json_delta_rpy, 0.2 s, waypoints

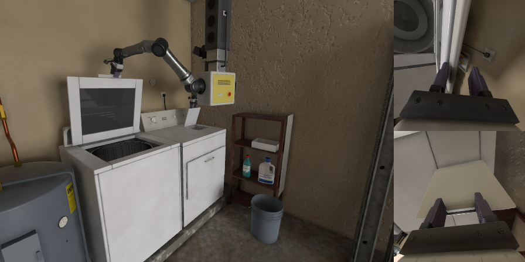R 549 -176 1228, 14 3 -99, 19 -98 0, 60. L 419 721 1563, 50 19 -85, 83 16 53, 42. Base. Camera -1153 1167 1465, 75 -62 -24, -63 -77 0

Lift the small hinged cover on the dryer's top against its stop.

{"right": {"position": {"x": 35.0, "y": 7.8, "z": 6.0}, "rotation": {"roll": -0.5, "pitch": 1.0, "yaw": 0.0}, "grip": 0.57}, "left": {"position": {"x": 56.5, "y": 11.5, "z": 17.3}, "rotation": {"roll": 5.2, "pitch": -3.9, "yaw": 2.8}, "grip": 0.44}, "base": {"forward": -0.1, "left": 0.0, "turn_left": 0.0}}
